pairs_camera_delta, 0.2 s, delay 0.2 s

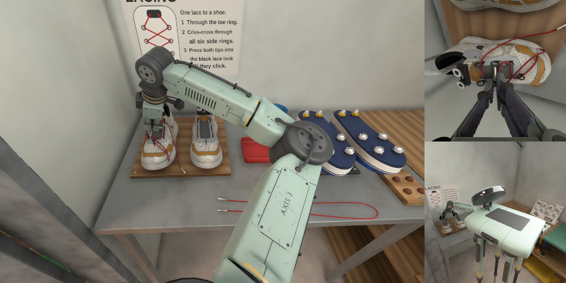R -202 -56 635, -30 47 83, 6 88 -47, 5. Base. Head -17 41. Camera 516, 0 -75 -66

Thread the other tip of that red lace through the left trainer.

position x=+10 y=+1 z=+3 grip=-5 | base forward=+0 left=+0 turn_left=+0.0
